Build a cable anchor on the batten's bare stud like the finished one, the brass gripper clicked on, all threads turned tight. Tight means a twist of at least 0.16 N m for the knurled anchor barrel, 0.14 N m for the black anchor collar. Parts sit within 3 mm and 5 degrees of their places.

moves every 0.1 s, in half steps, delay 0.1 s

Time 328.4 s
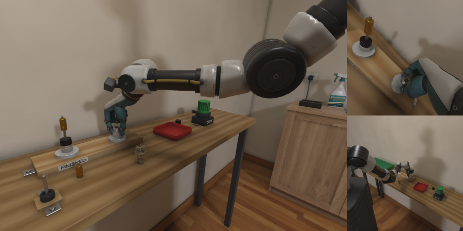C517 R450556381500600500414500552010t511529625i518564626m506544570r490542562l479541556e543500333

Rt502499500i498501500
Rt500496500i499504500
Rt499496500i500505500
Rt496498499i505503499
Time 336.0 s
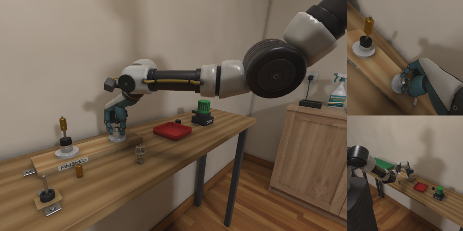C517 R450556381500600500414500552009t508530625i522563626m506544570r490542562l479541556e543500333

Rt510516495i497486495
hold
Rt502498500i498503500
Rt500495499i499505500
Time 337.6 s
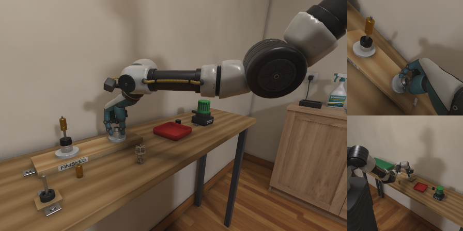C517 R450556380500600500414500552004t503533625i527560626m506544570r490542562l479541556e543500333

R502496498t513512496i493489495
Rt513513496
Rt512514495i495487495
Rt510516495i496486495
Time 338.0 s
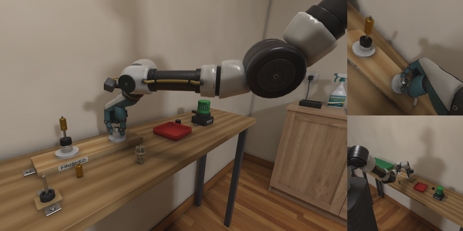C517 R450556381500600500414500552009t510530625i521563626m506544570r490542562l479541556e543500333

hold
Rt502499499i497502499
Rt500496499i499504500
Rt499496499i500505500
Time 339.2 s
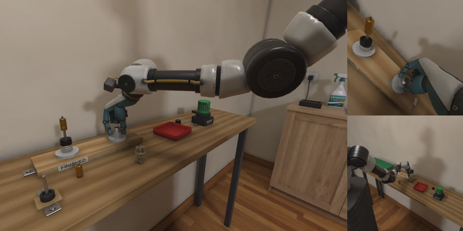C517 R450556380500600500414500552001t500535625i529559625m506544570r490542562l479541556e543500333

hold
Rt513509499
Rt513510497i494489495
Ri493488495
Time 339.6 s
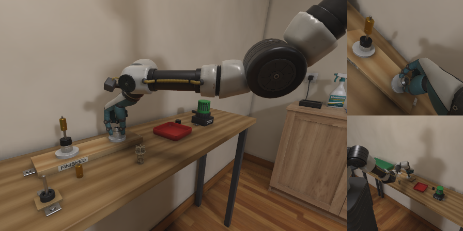C517 R450556381500600500414500552004t503533625i527560626m506544570r490542562l479541556e543500333

Rt513512496
Rt512514495i494487494
Rt512515495i496486495
Ri497486495
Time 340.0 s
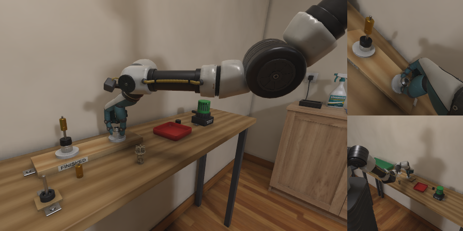C517 R450557381500600500414500552010t510529625i519564626m506544570r490542562l479541556e543500333

Rt503500500i497501500
Rt501497500i498503500
Rt500496500i499505500
Rt498497499i502503499
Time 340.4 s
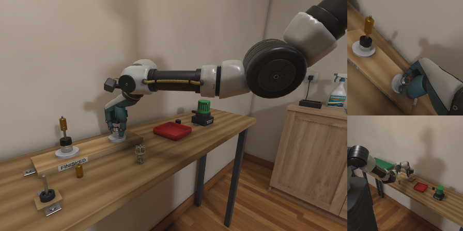C517 R450556380500600500414500552014t514527625i515567626m507544570r490542562l479541556e543500333

Rt492500499i508501499
Rt486504500i513496500
Rt485507500i513493500
Rt491508500i508492500
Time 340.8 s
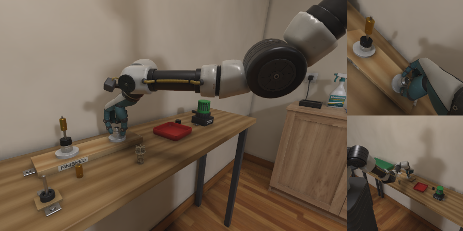C517 R450556380500600500414500552014t504527625i526567625m506544570r490542562l479541556e543500333

R502496498t501511500i500490499
Rt510514499i494487497
Rt512515498i492485496
Rt514509499i494489497
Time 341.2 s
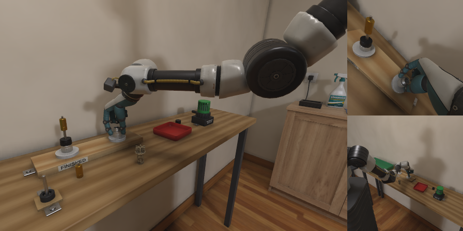C517 R450556380500600500414500552001t500535625i529559625m506544570r490542562l479541556e543500333

Ri494489496
Rt514509498i494489495
Rt513511497i494489495
Rt513512496i494488495
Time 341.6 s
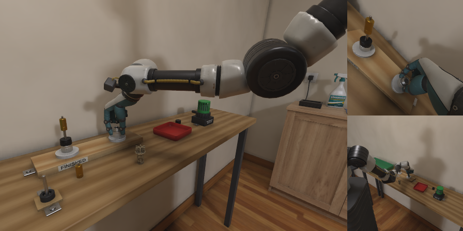C517 R450556381500600500414500552006t504532625i525561626m506544570r490542562l479541556e543500333

Rt512513495i494487494
Rt512515495i495487495
Ri496486495
Rt509516495
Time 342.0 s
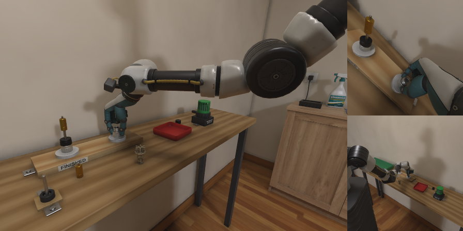C517 R450557381500600500414500552010t510529625i518564626m506544570r490542562l479541556e543500333

Rt503498500i497502500
Rt503496500i499505500
Rt502496500i500505500
Rt496498500i505502500
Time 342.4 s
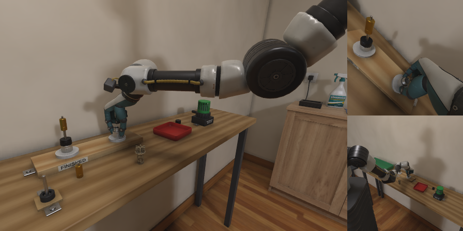C517 R450556380500600500414500552015t513526625i515568626m507544570r490542562l479541556e543500333

Rt489502500i511498500
Rt485506500i514494500
Rt489509499i511492499
Rt497510499i503491499
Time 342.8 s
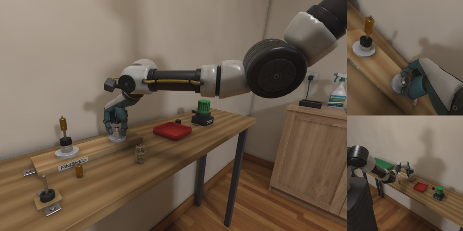C517 R450556381500600500414500552010t499530625i530564625m506544570r490542562l479541556e543500333

Rt507513499i496488497
Rt511514498i492485496
Rt513509500i494489497
Rt513508499
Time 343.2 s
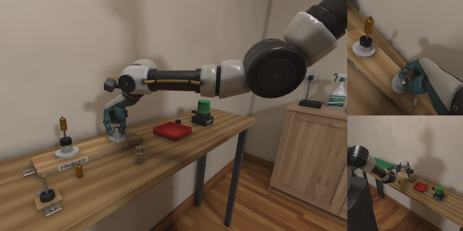C517 R450556381500600500414500552001t501536624i528559625m506544570r490542562l479541556e543500333

Ri494490496
Rt514510497
Ri493489495
R502496498t516511497i494489495
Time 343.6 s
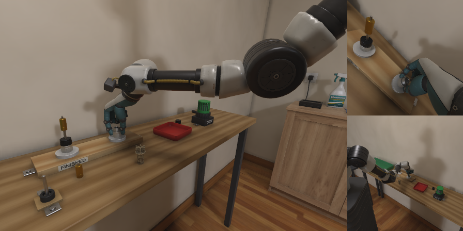C517 R450557380500600500414500551004t501533624i524561625m506544570r490542562l479541556e543500333

Rt516512497i494488495
Rt517513496i495488495
Ri496487495
Rt513513497i498487496
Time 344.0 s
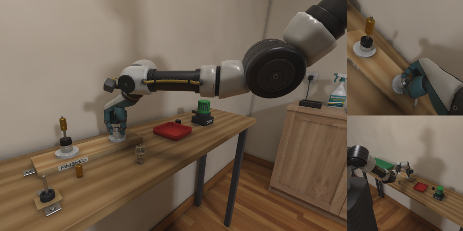C517 R450557381500600500414500551007t506532623i517564625m506544570r490542562l479541556e543500333

Rt509504499i499494498
Rt508495501i499503500
Rt508492501i499506500
hold
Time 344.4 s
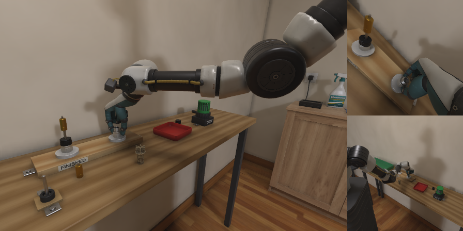C517 R450556381500600500414500552014t512527624i516567625m506544570r490542562l479541556e543500333

hold
hold
hold
Rm500500501
R502496498t501500500m500499504r500500502l500499502
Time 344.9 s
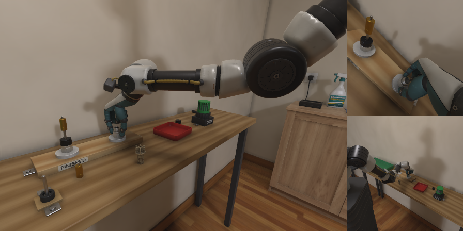C517 R450557380500600500414500552018t514524624i515570626m507544570r490542562l479541556e543500333

Rl500498503
Rt501505500i500495500r500498504l500498503
hold
Rt500505500i500495500m500500501
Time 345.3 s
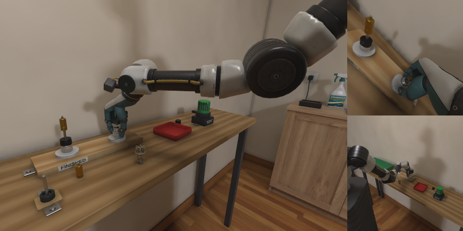C517 R450557380500600500414500552013t515527624i515567626m507543574r490540565l478539559e543500333

Rt500499500i500497500
Rt500505499i500494499
Rt501510497i501489497m500500497r500500497l501501498
Rt501515496i502486495
Rm500500497r500500497l501501497
Rt501515496i502486496m500500497r500500497
Rm500500497l501500498
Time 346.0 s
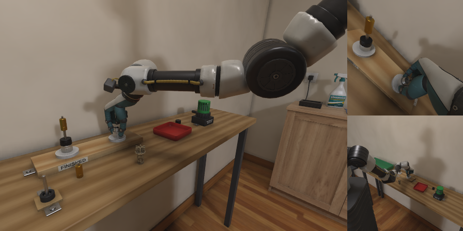C517 R450557381500600500414500552010t515529624i515565625m507543571r490540562l479540556e543500333

Rm500500497r500500497l500500498
Rm500500497r500500497l500500498
hold
Ri502485496m500500497r500501497l500501498
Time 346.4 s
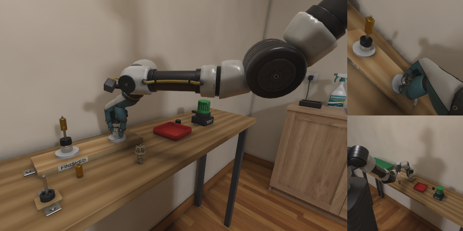C517 R450557380500600500414500552010t515529624i515565625m507544567r490540559l479540554e543500333

hold
Rm500500497l500501498
hold
Rm500501498r500501499l500501498
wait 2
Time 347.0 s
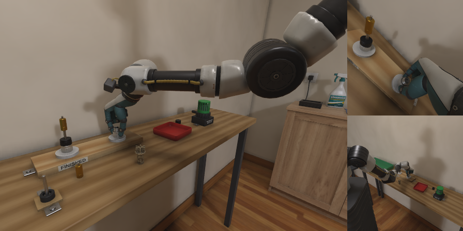C517 R450557380500600500414500552011t515529624i515565626m507545563r490542556l478542551e543500333

Rt501509498i502491498m500499501r500499501l500499501
Rt500497500i500503500m500499503r500499502l500499502
Rt498495500i501505500r500499503l500499503
Rt494497500i506503500m500500503r500500503
Rt488501500i512499500m500500502l501500502
Rt485506500i514494500m500500502r500500502
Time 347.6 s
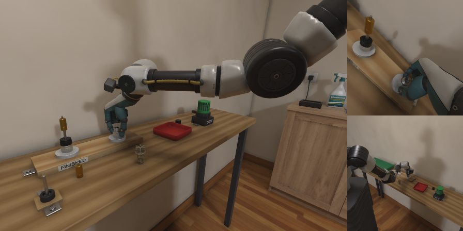C517 R450557381500600500414500552016t511525624i519569626m507543566r490541560l478541554e543500333

Rt489508500i510492500m500500502l501500502
Rt498510500i503491499r500499502
Rt507513499i495487497
Rt512515498i492485495m500500501
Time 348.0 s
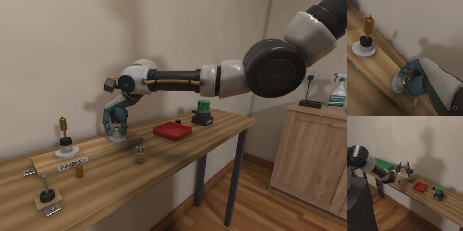C517 R450557381500600500414500552003t500534625i530560625m507543568r490540562l479541556e543500333

Rt513510499i493489496
Rm500500501
Rt513509498r500500501
Rt513510498i495489496l500500501
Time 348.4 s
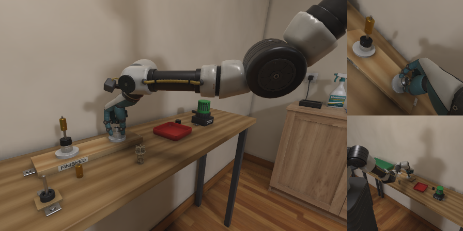C517 R450557381500600500414500552003t502534624i527560626m507543569r490540563l479541556e543500333

Rt514511497i494489495
Rt514511497i494489495m500500501
Rt515511497i494488495
Rt515512497
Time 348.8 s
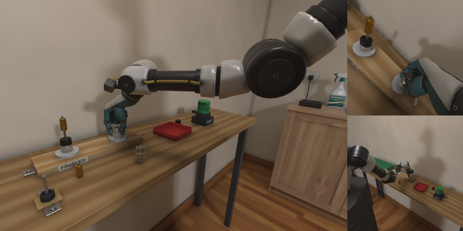C517 R450557381500600500414500552005t503533623i523561625m507543570r490540563l479541557e543500333

Rt515512497i496488496
Rt507497501i497503500
Rt507494501i499506500
Rt506494501i500506500
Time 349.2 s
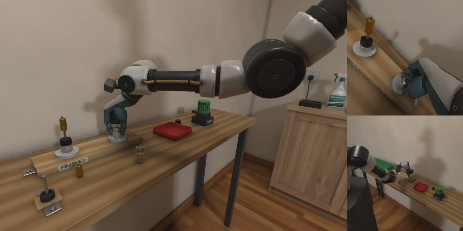C517 R450557381500600500414500551011t507529624i520566626m507543570r490540563l479541557e543500333

Rt499497500i503502500
Rt494501500i507499500
Rt490505500i509495500
Rt491506500i509494500
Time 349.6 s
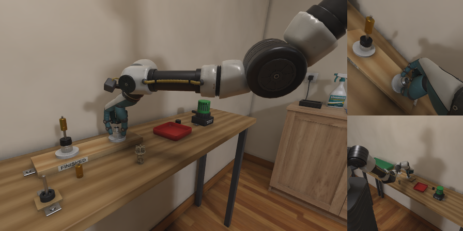C517 R450557380500600500414500552013t503527624i527566626m507543570r490540563l479541557e543500333

Rt497508500i504493500
Rt505511499i497489498
Rt511514498i492485496
Rt514510499
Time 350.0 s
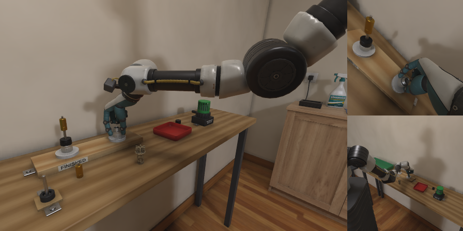C517 R450557380500600500415500552001t501535624i529559626m507543570r490540563l479541557e543500333

Ri494489496
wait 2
Rt512510498i494489495
hold
Rt513511497
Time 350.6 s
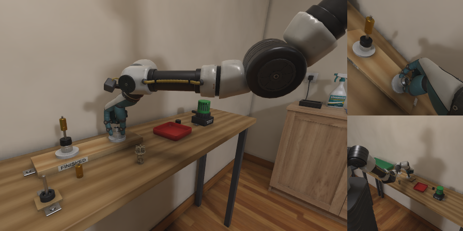C517 R450557380500600500414500552003t502534624i526560626m507543570r490540563l479541557e543500333

Ri495489496
hold
Rt504498501i499502500
Rt502496501i501503500
Rt501494501i503505500
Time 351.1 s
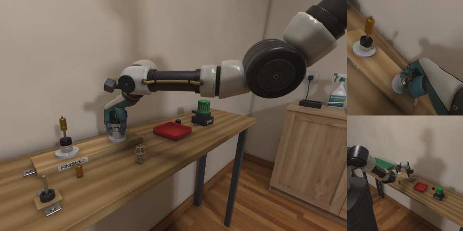C517 R450557380500600500414500552008t503531624i524564626m507543570r490540563l479541557e543500333

Rt499497500i503503500
Rt497500500i504500500
Rt496503500i505497500
Rt495504500i505496500
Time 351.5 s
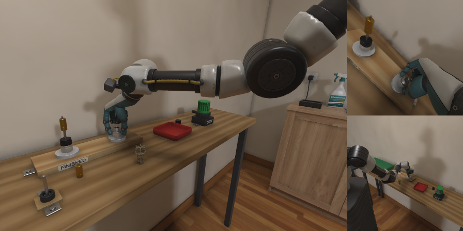C517 R450557381500600500414500552010t501529624i529565626m507543570r490540563l479541557e543500333

Rt497505500i502495500
Rt503508499i498492498
Rt510512499i493487497
Rt512514498i492485495
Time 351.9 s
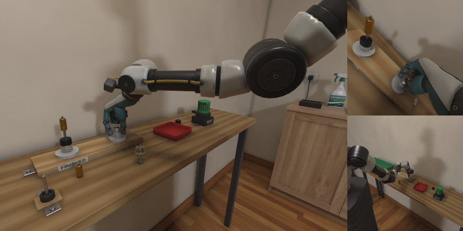C517 R450557381500600500414500552001t500535624i530559625m507543570r490540563l479541557e543500333

Rt513509499i493489496
Rt513509499
Ri495490496
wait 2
Rt513510499
hold
Rt513510498
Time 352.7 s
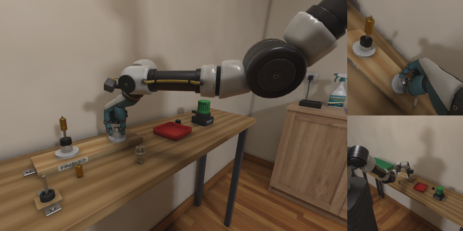C517 R450557381500600500414500552003t502534624i526560626m507543570r490540563l479541557e543500333

Ri495489496
Rt508511498i496489496
Rt503503499i499497498
Rt498497500i503503499
Rt499495501i502505500
Rt503494501i498506501
Rt509493500i492506500
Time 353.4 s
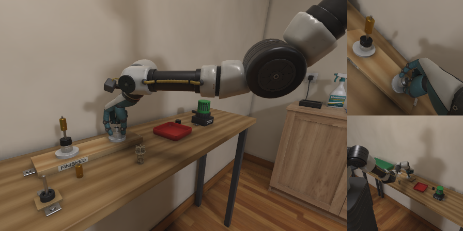C517 R450557380500600500414500552008t500530624i528564625m507543570r490540563l479541557e543500333

Rt513495500i489505500
Rt499500500i501500500
Rt500500501i499500500m500500501
Rt504499500i495501500m499500504r500500502l500500501
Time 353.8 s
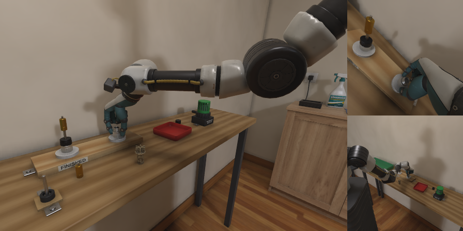C517 R450557380500600500414500552015t508526625i522568626m507543570r490540563l479541557e543500333

Rt508498500l500500502
R502492498t506496500i495503500
R502486498t502497500r500501502l500499502
R502474496
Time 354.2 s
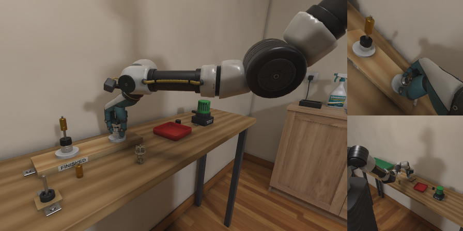C517 R450556380500600500414500552019t514523625i515571626m506543574r490540565l478540558e543500333

R501460492500498500500
R499450484500494500500
R494448464500488500500
R488454439500482500500
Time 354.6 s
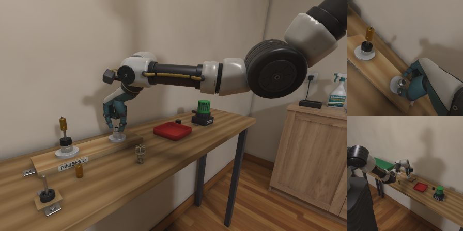C517 R449549379500600500413500550020t514522625i515571626m506543574r490541566l478539560e544500334

R482464415500476500500
R479474398500470500500
R479482390500466500500
R478488388500464500500
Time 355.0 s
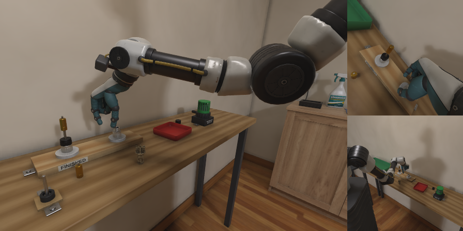C517 R446543362500600500406500534020t514522625i515571626m506543574r490541566l478539560e544503326

R478490388500462500500
R476490388500462500500
R477490390500464500500
R477492392500466500500
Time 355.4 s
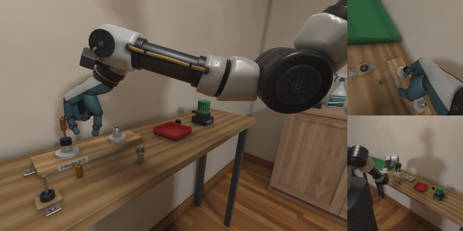C517 R441542341500600500400500510020t514522625i515571626m506543574r490541566l478539560e540504315

R481498400500470500500
R482506411498474500500
R487514429498480500500
R490520447500486500500
